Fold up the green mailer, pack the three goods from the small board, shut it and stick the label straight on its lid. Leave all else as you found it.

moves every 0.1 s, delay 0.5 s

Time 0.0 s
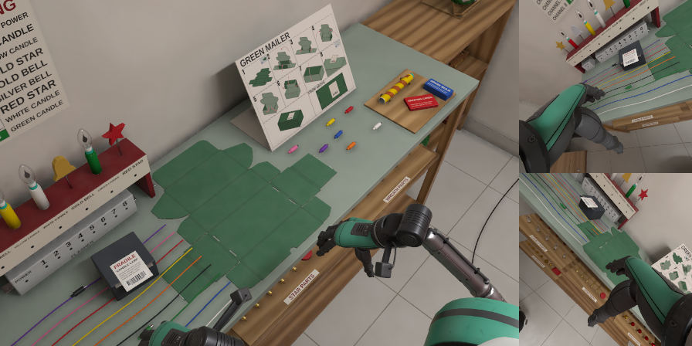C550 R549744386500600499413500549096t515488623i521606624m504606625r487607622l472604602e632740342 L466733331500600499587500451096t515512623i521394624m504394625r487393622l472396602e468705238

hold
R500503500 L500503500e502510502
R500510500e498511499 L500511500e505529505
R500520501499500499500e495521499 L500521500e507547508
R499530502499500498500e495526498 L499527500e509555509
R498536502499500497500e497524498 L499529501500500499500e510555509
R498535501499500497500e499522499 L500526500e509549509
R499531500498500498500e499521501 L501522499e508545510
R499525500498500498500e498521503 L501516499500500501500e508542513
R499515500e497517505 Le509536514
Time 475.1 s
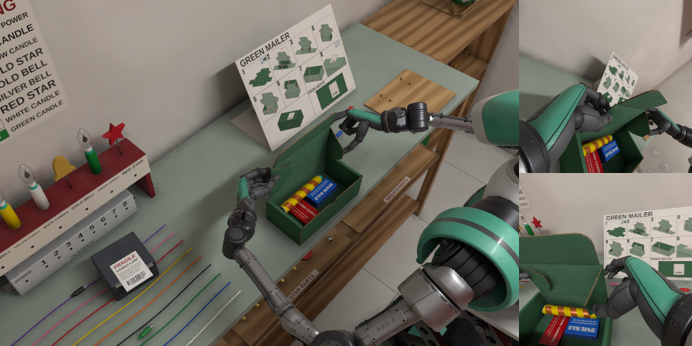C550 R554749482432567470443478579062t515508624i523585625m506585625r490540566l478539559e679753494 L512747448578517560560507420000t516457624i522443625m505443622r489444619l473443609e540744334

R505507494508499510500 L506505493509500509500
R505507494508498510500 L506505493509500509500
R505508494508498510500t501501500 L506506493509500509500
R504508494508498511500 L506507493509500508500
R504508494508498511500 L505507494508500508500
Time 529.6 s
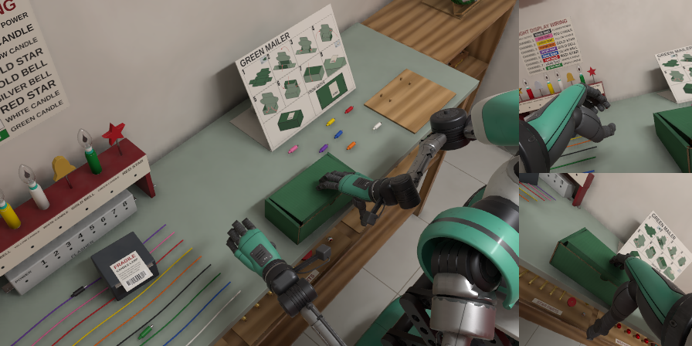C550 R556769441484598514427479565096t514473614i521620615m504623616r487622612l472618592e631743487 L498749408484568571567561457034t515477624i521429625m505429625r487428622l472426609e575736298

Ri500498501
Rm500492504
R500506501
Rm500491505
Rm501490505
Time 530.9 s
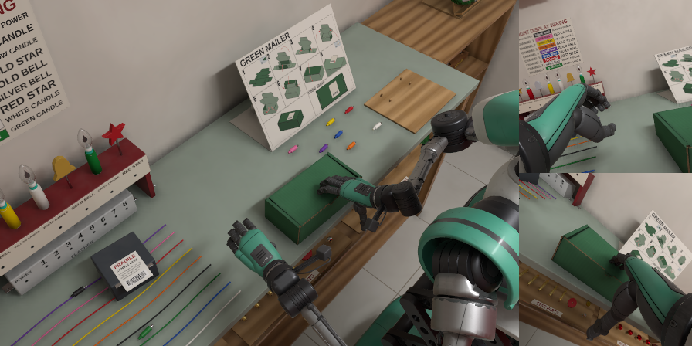C550 R556772440482597516428476565096t514473614i521621614m504624614r487622612l472618592e632744486 L499749408484568571567561457034t515478624i521428626m505429625r487428622l472426609e575736298

Lm500501487r501502477l502504473
Rm501486505 Lm500501494l500500488
Ri501499500m501485505 Lm500501495l500500498
Lr500500499l500500498
R500506501m501485505 L498500500t500498501i500502501m500500499l500500497
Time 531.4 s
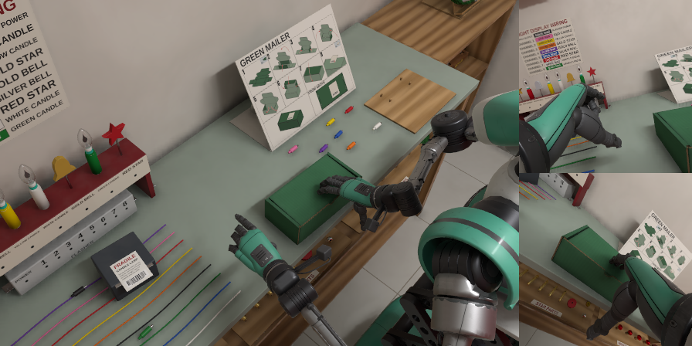C550 R556771440481597516428475565096t514473614i521620615m504624615r487622612l472618592e632744486 L499749408484568571567561457066t515508624i516398625m506456584r490460581l479459582e575736298

R501492504497497496500m501484505 L483501494497500502500t501493502i500507502
R502474509497493497500 L463502487494500504500t501488501i500512501e479488502
R503469516498487498500i500501500 L450502483492500506500t500487501i500512501
R504475522499483500500m499507498e527482531 L447501482492500506500t500490500i500511500
R506483526500480500500m499512497 L448501481492500506500i500511500
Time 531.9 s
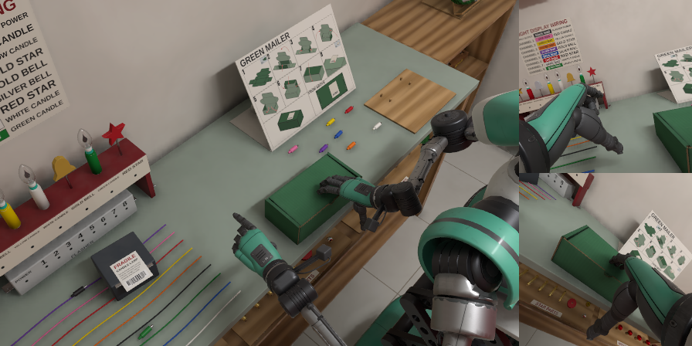C550 R556771440481597516428475565096t514473614i521620615m504623615r487622612l472618592e632744486 L499749408484568571567561457072t515513623i515395624m506457574r490460567l479461562e575736298

R506486526499480501500i499500500m499512496 L448501481492500507500t500497498i500511500
R506488525499480501500 L448503481492500507500t500492500i500511500
R505488525500480501500 L448503481492500507500t500489500i500511500
R505488526500480501500 L448503481492500506500t500488500i500505500e471491518
R506488526500480501500 L448503482491499506500t500491500i500506500
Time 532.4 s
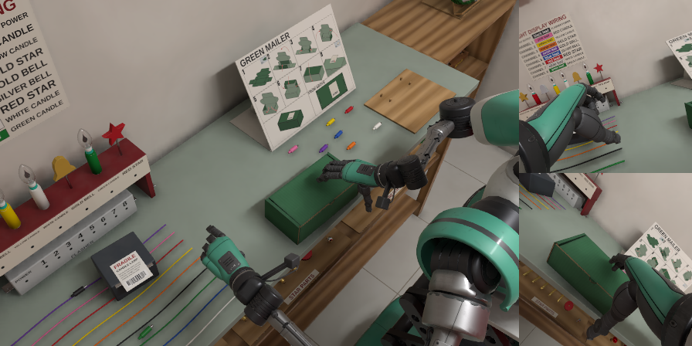C550 R557761447481598511416478550096t514474614i522621615m504612619r487622612l472618592e637739495 L478750400479574563562561450048t515497626i515411626m506457574r490460567l479461560e566733300

R506488525499481501500 L450502482491499507500t500491500
R505489523499482501500 L452502483492499507500t500496499i500510498m500500499r500500499l500500499e473493526
R504489523499482501500 L464502487494500505500t500500499i500501500m500499500e479496523
R505489524500481501500 L481501493t500500499i500501500m500499500e489497513
R505487526500480502500 Lt501488498i501509498m500500499r500500499l500500499
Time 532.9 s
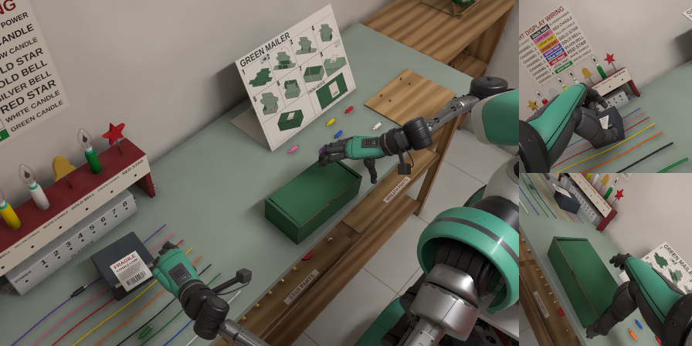C550 R560755461477597503404477514096t515474615i521621615m504621616r487622612l472618592e662729508 L449752390470580552554559440028t515484625i515426626m506457574r490460567l479461560e549731311

R506487526500480502500 Lt500499501i500499500m500501500r500500501l500500501
R505488526500480501500 Lt500498500i500502499r500500501
R505488525500480501500 Lt499504501i499493501m500500501
R503491519499484501500
R502495510499491500500
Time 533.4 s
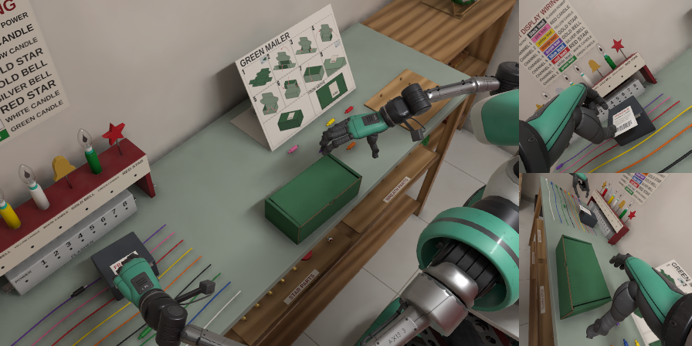C550 R562750471476597496404476485096t515474615i521621615m504621616r487622612l472618592e673723511 L434753384465582545550557435022t515480624i515430625m506456574r490460566l479461559e540729320

hold
hold
L500500500
hold
hold
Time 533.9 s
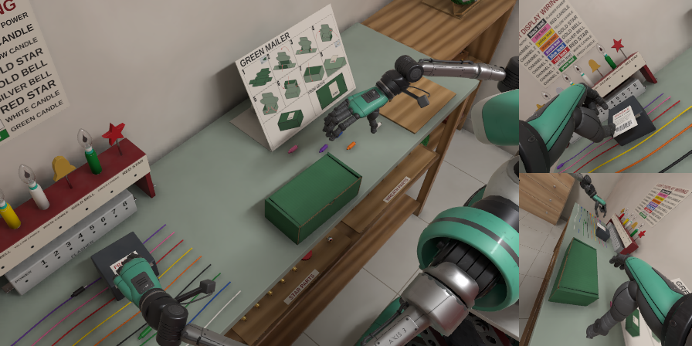C550 R565744483476596488414474456096t515474615i521621615m504621616r487622612l472618592e678719512 L434753384464582545550557435019t515477624i515430625m506456574r490460566l478461560e540729320

hold
R501499499
hold
hold
R501500500
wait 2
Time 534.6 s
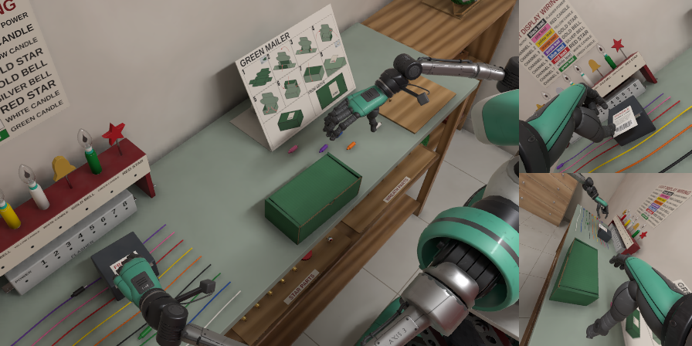C550 R565744483477597488414474456096t515474615i521621615m504621616r487622612l472618592e677719512 L434753384464582545550557435020t515478624i515429625m506456574r490460566l478461560e540729320

L502509498506500505500t500497500i500502500
L504518494512500510500t500495500i500504500
L505527490516500512500
L504526490516501512500r500500499l500500499
L502527495516501512500t501486497i501513497m500500498r500500498l501500498
L499526501515500512500t500497499i500503499m500500499r500500499l501500500
L494522509512500509500t501488497i502512497m500500498r500499498l501500498
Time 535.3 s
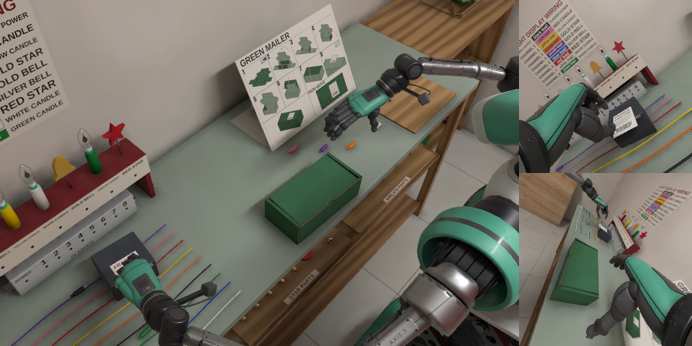C550 R565744483477597488414474456096t515474615i521621615m504621616r487622612l472618592e678719512 L434754384461578549548562438018t515477624i515430625m506456574r490460566l478461560e541731320

L490515514508500506500t499507502i499494502m500500501r500500501l500500501
L488507517504500504500
L489502516
L493499510500500500500m500500501
hold
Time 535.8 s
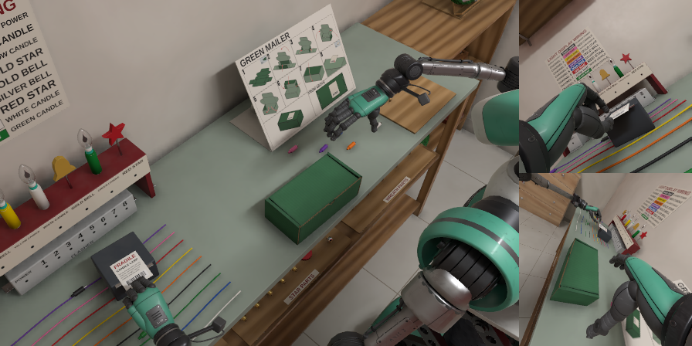C550 R565744482477597488414474456096t515474615i521621615m504621616r487622612l472618592e678719512 L434766382448553567532585458003t516466623i516439624m506456573r490460565l479461559e547751334

L500500500
hold
hold
Lt500493500i500505500
hold
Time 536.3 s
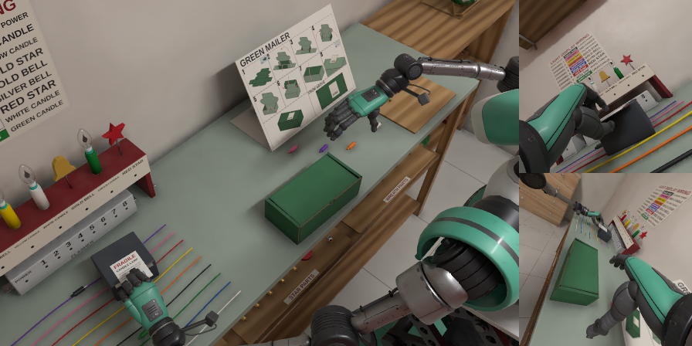C550 R565744483477597488414474456096t515474615i521621615m504621616r487622612l472618592e678719512 L429769389446547570528588463012t515472625i515434626m506456574r490460566l479461560e540749346

Li500506500
Lt501494500i501506500
Lt501495500i501506500
Lt500495500i501506500
Lt500495500i501506500
Lt500495500i501505500
Lt500496498i500505498m500500499r500500499l500500499
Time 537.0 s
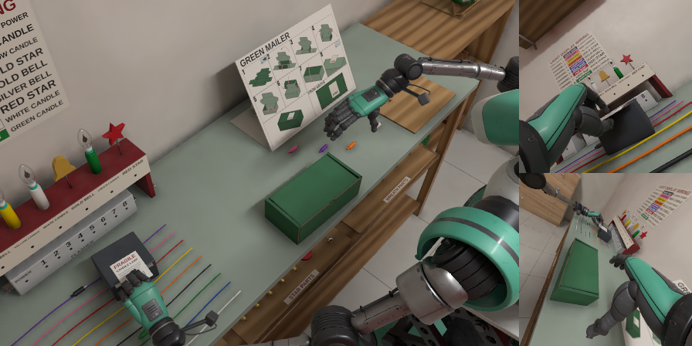C550 R565744483477597488414474456096t515474615i521621615m504621616r487622612l472618592e678719512 L429769389446547570528588463004t515466625i515439626m506456574r490460566l479461560e540749346

Lt501495497i501506497m500500497r500500497l500500497
Lt500495497i501507497
Lt500494499i501509498m500500497r500500497
Lm500500497r500500497l501499498
L500499499m500500497l501499498
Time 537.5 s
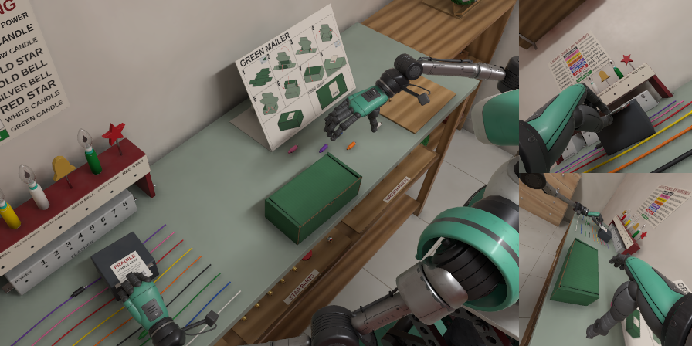C550 R565744482477597488414474456096t515474615i521621615m504621616r487622612l472618592e678719512 L430769389446547570528588463000t515460625i517445626m506456574r490460566l479461560e540749346

L499494501m500500497r500499498
L498488502m500500497l500499498
L497484503
L497480504i501506498r499499499
L496480505
